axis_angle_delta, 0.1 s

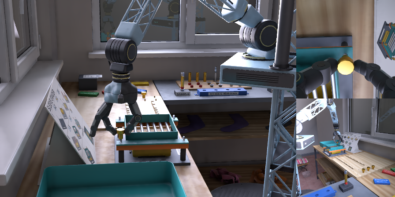R 415 658 136, 2 0 -100, 92 40 2, 24, tips 0 -25 175, 30 95 176, 0 22 177, -30 95 176. Base. Camera -197 1828 627, 38 -88 -28, -92 -40 0

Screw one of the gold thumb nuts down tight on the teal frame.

position: 0.0 0.0 -0.5; rotation: 0.14 0.92 -0.37 0.1; gripper: 0.9; thumb: 0.0 1.2 -0.4; index: 0.0 0.0 0.0; middle: 0.0 -1.8 -0.7; ring: 0.0 0.0 0.0
